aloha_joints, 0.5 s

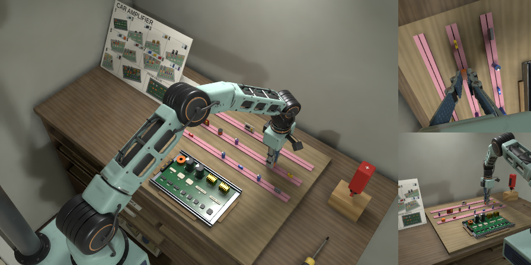R joints 2 61 -23 64 24 60 64, 649 -153 52, 0 0 -100, -100 1 0, 14. Torso joints 381. Base. Camera -132 -469 1170, 49 41 -77, 63 -77 0
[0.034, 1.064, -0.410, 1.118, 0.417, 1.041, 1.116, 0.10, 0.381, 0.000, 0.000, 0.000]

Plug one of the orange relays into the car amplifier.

[-0.053, 0.867, -0.430, 1.382, 0.396, 0.977, 1.114, 0.05, 0.382, 0.000, 0.000, 0.000]
